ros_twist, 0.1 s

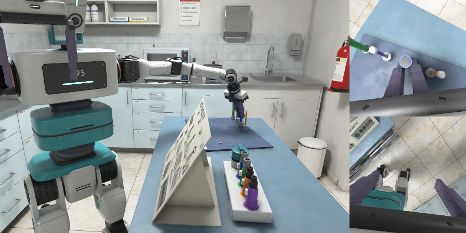R 345 -140 405, 0 0 -100, 0 -100 0, 128. L 165 883 77, 2 44 -90, 100 -4 0, 14. Base. Camera 1002 -264 495, -75 59 -30, 62 79 1

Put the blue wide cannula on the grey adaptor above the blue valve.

right_twist: {linear: {x: 0.000, y: 0.000, z: 0.000}, angular: {x: 0.00, y: 0.00, z: 0.00}}
right_gripper: {position: 0.128}
left_twist: {linear: {x: 0.002, y: 0.001, z: 0.106}, angular: {x: 0.00, y: 0.00, z: 0.00}}
left_gripper: {position: 0.000}
cmd_vel: {linear: {x: 0.000, y: 0.000}, angular: {z: 0.00}}
